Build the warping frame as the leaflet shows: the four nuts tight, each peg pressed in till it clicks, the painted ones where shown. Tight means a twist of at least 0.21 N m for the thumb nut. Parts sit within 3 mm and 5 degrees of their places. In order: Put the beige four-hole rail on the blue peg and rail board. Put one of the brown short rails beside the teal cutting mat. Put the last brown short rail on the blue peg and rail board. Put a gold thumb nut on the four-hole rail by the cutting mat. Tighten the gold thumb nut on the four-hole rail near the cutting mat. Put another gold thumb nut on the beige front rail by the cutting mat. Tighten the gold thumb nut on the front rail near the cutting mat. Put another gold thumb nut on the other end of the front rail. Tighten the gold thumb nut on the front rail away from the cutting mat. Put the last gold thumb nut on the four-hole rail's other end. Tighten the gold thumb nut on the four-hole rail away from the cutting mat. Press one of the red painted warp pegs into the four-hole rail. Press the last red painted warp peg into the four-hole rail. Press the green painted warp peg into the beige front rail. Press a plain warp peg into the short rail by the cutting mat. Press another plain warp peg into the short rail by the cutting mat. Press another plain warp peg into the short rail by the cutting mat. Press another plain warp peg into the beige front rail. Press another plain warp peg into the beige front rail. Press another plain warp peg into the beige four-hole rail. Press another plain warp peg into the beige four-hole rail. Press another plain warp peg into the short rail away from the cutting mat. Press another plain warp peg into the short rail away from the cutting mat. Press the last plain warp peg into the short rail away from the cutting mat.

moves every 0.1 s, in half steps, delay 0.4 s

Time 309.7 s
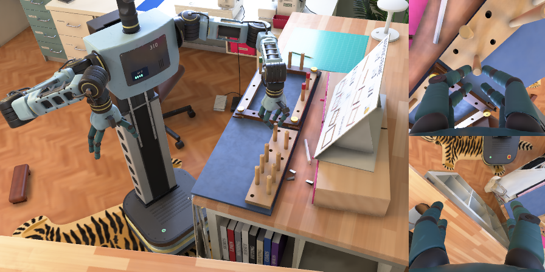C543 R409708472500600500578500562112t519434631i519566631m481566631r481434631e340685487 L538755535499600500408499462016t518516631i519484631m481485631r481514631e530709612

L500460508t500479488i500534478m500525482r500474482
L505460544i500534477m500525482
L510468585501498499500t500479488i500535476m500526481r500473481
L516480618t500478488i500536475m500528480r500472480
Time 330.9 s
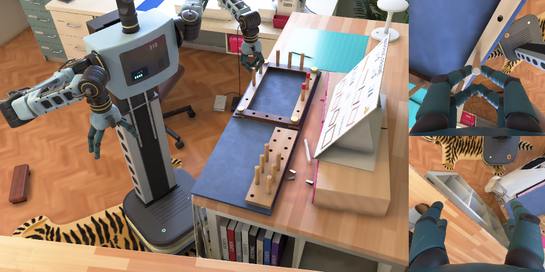C543 R409708472500600500578500562112t519434631i519566631m481566631r481434631e341685487 L526753624504600500401504487008t519511630i519487630m481496627r481506627e481684685

Lt500503500i500497500m500497500r500503500
L501500501t500505500i500495500m500495500r500504500
L500490500t500510501i500491500m500487502r500511502
L499480501t500506501i500496500m500490502r500508502e491510505
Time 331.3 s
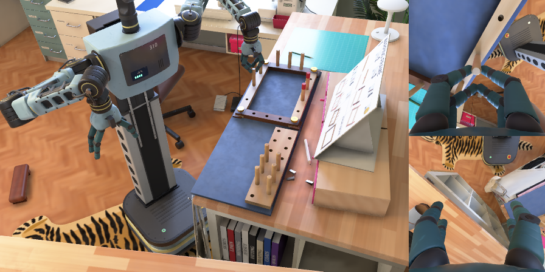C543 R409708472500600500578500562112t519434631i519566631m481566631r481434631e341685487 L526753624504600500401504487010t519512630i519486631m481495628r481507628e481684685

L499472499t500502501m500492502r500507502e493512507
L499470499m500496501r500504501e494510505
L500478497m500497501r500503501e497500503
Le499500501
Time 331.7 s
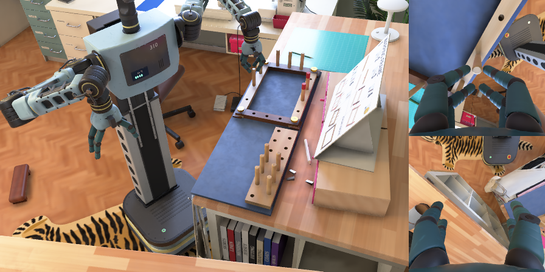C543 R410708472500600500578500562112t519434631i519566631m481566631r481434631e341685487 L526753624504600500401504487024t519520631i519480631m481487629r481514629e481684685

hold
Lt500495500i500504501m500504501r500497501
hold
Lt500495500i500505500m500505500r500496500
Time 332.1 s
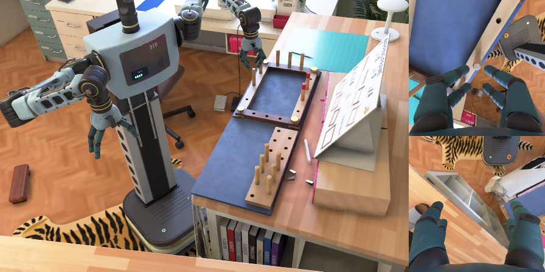C543 R410708472500600500578500562112t519434631i519566631m481566631r481434631e341685487 L526748623504600500401504487024t519520631i519480631m481481630r481519630e481685685

Lt500498500m500502500
Lt500492497i500513495m500513495r500488495
Lt500498500i500503500m500502500r500497500
L499504501t500493497i500511495m500511495r500490496
